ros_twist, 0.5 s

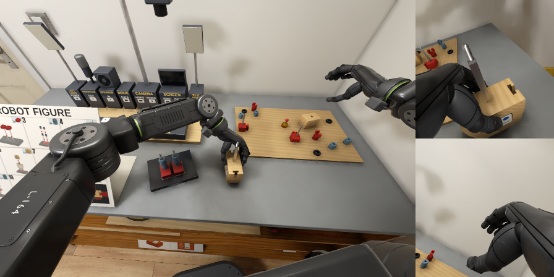R 461 -441 1102, 64 17 -75, 76 -22 61, 50, tips 12 8 104, 17 70 105, 3 70 105, -11 71 102, -23 73 92. L 410 -169 898, -42 8 -90, 18 98 0, 43, tips 13 -10 104, 18 -65 106, 4 -65 105, -10 -65 102, -23 -64 91. Base. Head -12 48. Camera 130 -20 1352, 65 -14 -74, -21 -98 0

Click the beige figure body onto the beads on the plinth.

right_twist: {linear: {x: 0.000, y: 0.000, z: 0.000}, angular: {x: 0.00, y: 0.00, z: 0.00}}
right_gripper: {position: 0.050}
right_thumb: {thumb_x: 0.000, thumb_y: 0.000, thumb_z: 0.000}
right_index: {index_x: 0.000, index_y: 0.000, index_z: 0.000}
right_middle: {middle_x: 0.000, middle_y: 0.000, middle_z: 0.000}
right_ring: {ring_x: 0.000, ring_y: 0.000, ring_z: 0.000}
right_little: {little_x: 0.000, little_y: 0.000, little_z: 0.000}
left_twist: {linear: {x: 0.000, y: 0.000, z: 0.000}, angular: {x: 0.00, y: 0.00, z: 0.00}}
left_gripper: {position: 0.023}
left_thumb: {thumb_x: 0.009, thumb_y: -0.080, thumb_z: -0.026}
left_index: {index_x: -0.002, index_y: 0.038, index_z: -0.011}
left_middle: {middle_x: 0.000, middle_y: 0.019, middle_z: -0.006}
left_ring: {ring_x: 0.000, ring_y: 0.013, ring_z: -0.001}
left_little: {little_x: 0.000, little_y: 0.000, little_z: 0.000}
cmd_vel: {linear: {x: 0.000, y: 0.000}, angular: {z: 0.000}}
head: {pan: 0.00, tilt: 0.00}
